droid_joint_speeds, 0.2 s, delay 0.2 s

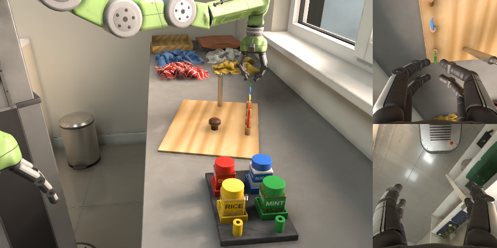R joints -23 -43 96 65 75 -165 8, 383 -67 137, 0 0 -100, 0 100 0, 126, tips 18 -74 147, 18 74 147, -18 74 147, -18 -74 147. L joints 79 59 20 16 40 -118 -7, 205 811 131, 0 0 -100, -85 -53 0, 18, tips 18 17 147, 18 -17 147, -18 -17 147, -18 17 146. Torso joints 735. Base. Camera 900 -95 508, -68 57 -46, 65 76 -2

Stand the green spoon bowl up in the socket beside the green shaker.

[0.00, 0.00, 0.00, 0.00, 0.00, 0.00, 0.00, 0.00, 0.000, 0.000, 0.000, 0.000, 0.000, 0.000, 0.000, 0.000, 0.000, 0.000, 0.000, 0.000, 0.00, -0.01, -0.05, 0.02, -0.04, 0.07, -0.04, 0.95, 0.000, -0.013, 0.000, 0.000, 0.011, 0.000, 0.000, 0.014, 0.000, 0.000, -0.010, 0.000, 0.000, 0.000, 0.000, 0.00]
